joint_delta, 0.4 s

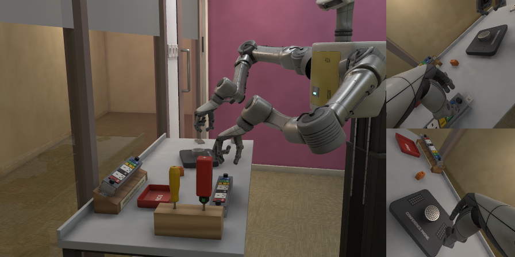R joints 65 88 -100 133 20 -49 82, 535 -350 933, 3 -14 -99, 98 18 0, 8, tips 17 33 122, 19 68 124, 7 47 80, -11 43 71. L joints 52 46 -76 131 25 -72 67, 519 47 906, 0 0 -100, -85 52 0, 38, tips 14 -24 134, 26 -78 136, 7 -78 135, -11 -43 72. Torso joints 756. Base. Camera 879 1396 1325, -16 -96 -21, -99 17 -2

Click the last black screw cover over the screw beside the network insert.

R500500500500500500500499t500500500i500500500m500500500r500500500 L556522537596577419535501t500501500i500500500m500499500r500500500 B500500500
